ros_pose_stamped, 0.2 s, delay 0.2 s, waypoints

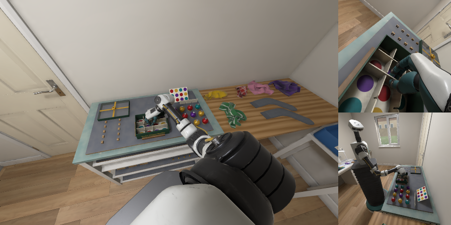R 485 -284 51, 3 7 -100, 50 86 7, 0, tips 15 41 124, 23 55 125, 6 55 125, -10 43 56, -22 42 51. Base. Head -42 49. Camera 49 -56 717, 49 -44 -75, -67 -74 0
pose: {position: {x: 0.4854, y: -0.2836, z: 0.0512}, orientation: {x: 0.261, y: 0.965, z: 0.036, w: 0.004}}
gripper: {position: 0.0000}
thumb: {thumb_x: 0.0145, thumb_y: 0.0413, thumb_z: 0.1243}
index: {index_x: 0.0231, index_y: 0.0547, index_z: 0.1249}
middle: {middle_x: 0.0063, middle_y: 0.0548, middle_z: 0.1246}
ring: {ring_x: -0.0098, ring_y: 0.0427, ring_z: 0.0562}
little: {little_x: -0.0218, little_y: 0.0417, little_z: 0.0508}
base: {forward: 0.0000, left: 0.0000, turn_left: 0.000}
head: {pan: -0.732, tilt: 0.851}

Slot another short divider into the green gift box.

pose: {position: {x: 0.4851, y: -0.2842, z: 0.0556}, orientation: {x: 0.262, y: 0.965, z: 0.035, w: 0.002}}
gripper: {position: 0.0201}
thumb: {thumb_x: 0.0144, thumb_y: 0.0293, thumb_z: 0.1238}
index: {index_x: 0.0230, index_y: 0.0645, index_z: 0.1253}
middle: {middle_x: 0.0063, middle_y: 0.0647, middle_z: 0.1250}
ring: {ring_x: -0.0098, ring_y: 0.0412, ring_z: 0.0602}
little: {little_x: -0.0218, little_y: 0.0402, little_z: 0.0543}
base: {forward: 0.0003, left: 0.0000, turn_left: 0.000}
head: {pan: -0.730, tilt: 0.848}
